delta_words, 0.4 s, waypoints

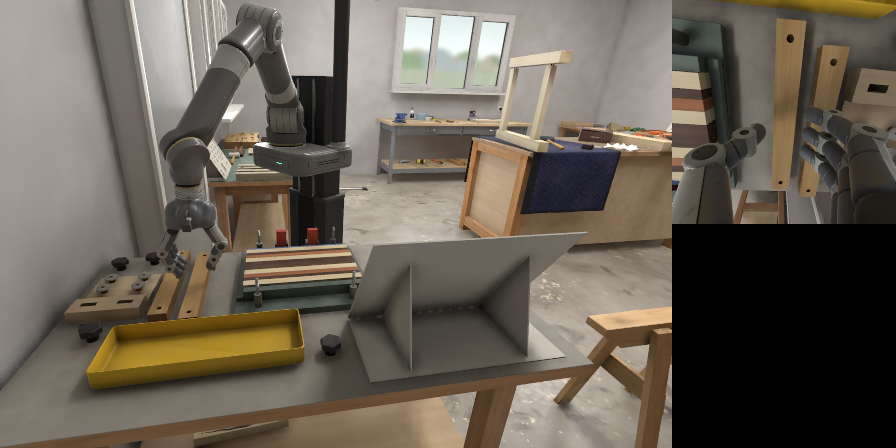R -341 427 771, -4 100 -1, -97 -4 -22, 48, tips 0 -37 176, 30 34 178, 0 35 178, -30 35 178. Base. Camera 1353, 1 37 93, 100 -3 0

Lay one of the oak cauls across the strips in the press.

R down 52 away 1 cw 1 open 1t500500500i500500500m500501500r500500500
